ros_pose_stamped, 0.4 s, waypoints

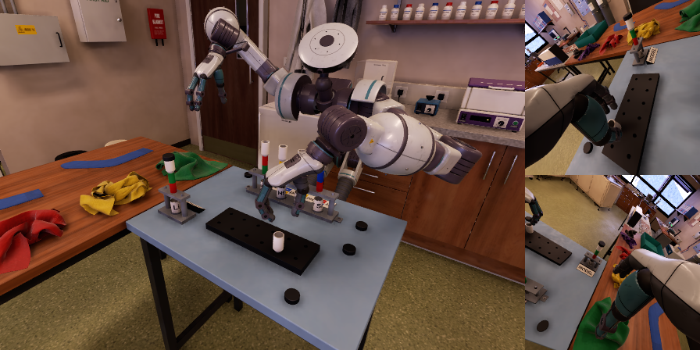R 658 -218 1151, 0 0 -100, 100 0 0, 119, tips 21 -14 152, 30 130 154, 6 130 155. L 867 235 973, -2 -1 -100, -71 70 0, 44, tips 21 -26 153, 34 -90 155, 9 -90 155. Camera 1387 544 1374, -73 -52 -45, -59 81 1
right_pose: {position: {x: 0.6584, y: -0.2182, z: 1.1514}, orientation: {x: 0.707, y: 0.707, z: 0.000, w: 0.001}}
right_gripper: {position: 0.1190}
right_thumb: {thumb_x: 0.0213, thumb_y: -0.0135, thumb_z: 0.1519}
right_index: {index_x: 0.0300, index_y: 0.1296, index_z: 0.1536}
right_middle: {middle_x: 0.0057, middle_y: 0.1303, middle_z: 0.1545}
left_pose: {position: {x: 0.8666, y: 0.2349, z: 0.9729}, orientation: {x: 0.385, y: -0.923, z: 0.003, w: 0.010}}
left_gripper: {position: 0.0436}
left_thumb: {thumb_x: 0.0209, thumb_y: -0.0257, thumb_z: 0.1531}
left_index: {index_x: 0.0337, index_y: -0.0896, index_z: 0.1551}
left_middle: {middle_x: 0.0092, middle_y: -0.0899, middle_z: 0.1546}

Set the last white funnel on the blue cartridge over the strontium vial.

right_pose: {position: {x: 0.6584, y: -0.2180, z: 1.1513}, orientation: {x: 0.707, y: 0.707, z: 0.000, w: 0.000}}
left_pose: {position: {x: 0.8958, y: 0.2441, z: 0.9155}, orientation: {x: 0.384, y: -0.923, z: -0.001, w: 0.002}}
left_thumb: {thumb_x: 0.0209, thumb_y: -0.0258, thumb_z: 0.1532}
left_index: {index_x: 0.0338, index_y: -0.0890, index_z: 0.1551}
left_middle: {middle_x: 0.0092, middle_y: -0.0894, middle_z: 0.1545}
